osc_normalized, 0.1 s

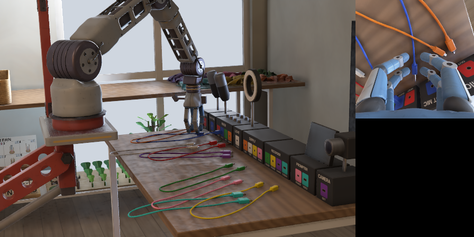R 766 393 28, 1 0 -100, 59 81 1, 22, tips 18 -19 147, 18 19 146, -18 19 147, -18 -19 147. Base. Camera 85 -1744 527, 27 94 -20, 96 -28 -3

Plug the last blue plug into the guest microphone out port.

[0.001, -0.004, -0.023, 0.000, 0.000, 0.000, 0.81, 0.000, 0.006, 0.000, 0.000, 0.000, 0.000, 0.000, 0.000, 0.000, 0.000, 0.000, 0.000, 0.000, 0.000, 0.000]
